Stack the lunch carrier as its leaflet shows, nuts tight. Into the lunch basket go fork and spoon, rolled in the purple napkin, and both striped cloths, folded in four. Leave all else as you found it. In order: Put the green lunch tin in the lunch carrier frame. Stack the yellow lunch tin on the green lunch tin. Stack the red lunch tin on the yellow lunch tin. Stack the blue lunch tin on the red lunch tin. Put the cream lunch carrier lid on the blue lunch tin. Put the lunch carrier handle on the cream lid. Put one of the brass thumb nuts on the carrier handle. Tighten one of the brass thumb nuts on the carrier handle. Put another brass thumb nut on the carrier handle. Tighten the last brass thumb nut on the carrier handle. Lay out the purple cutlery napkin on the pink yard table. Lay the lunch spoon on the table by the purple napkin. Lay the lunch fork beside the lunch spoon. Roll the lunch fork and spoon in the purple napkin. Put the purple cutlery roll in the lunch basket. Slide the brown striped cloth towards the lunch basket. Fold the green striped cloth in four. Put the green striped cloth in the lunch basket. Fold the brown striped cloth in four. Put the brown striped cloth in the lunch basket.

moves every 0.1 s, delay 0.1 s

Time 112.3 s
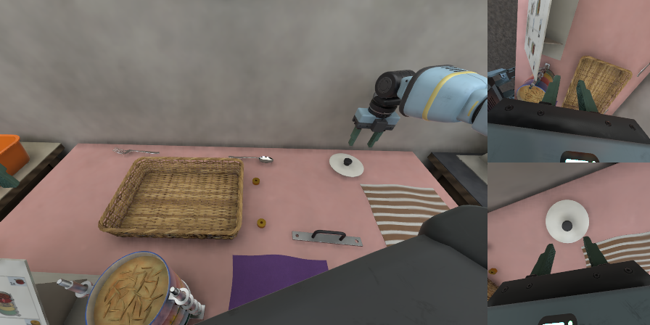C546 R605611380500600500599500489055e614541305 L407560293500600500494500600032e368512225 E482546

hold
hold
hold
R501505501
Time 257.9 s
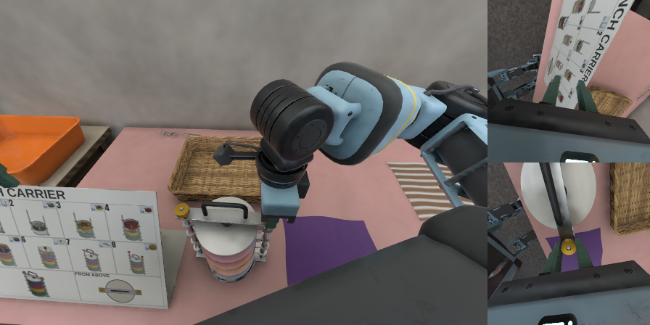C546 R512584296500600499507501600026e584544321 L407560293500600500494500600032e369512225 E482546

hold
R500500500500508500500
R500500500500523500500
R500500500500533500500
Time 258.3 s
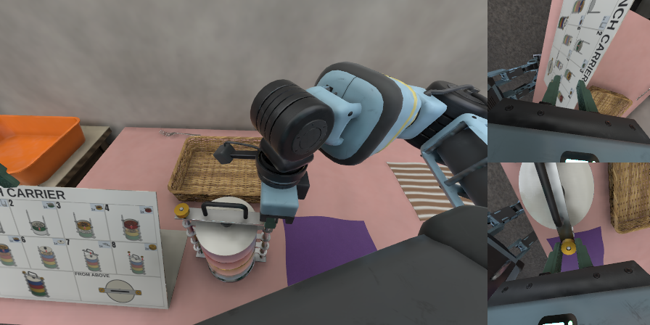C546 R512584296500600499513501599026e584544321 L407560293500600500494500600032e369512225 E482546

R500500500500536500500
R500500500500537500500
R500500500500537500500
R500500500500537500500
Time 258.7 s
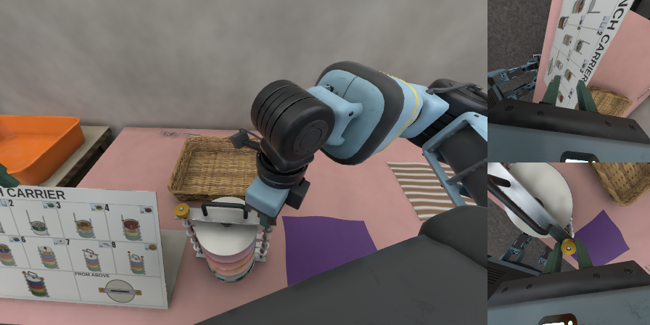C546 R512584296499600500561501579026e584543321 L407560293500600500494500600032e369512225 E482546

R500500500500537500500
R500500500500536500500
R500500500500536500500
R500500500500537500500
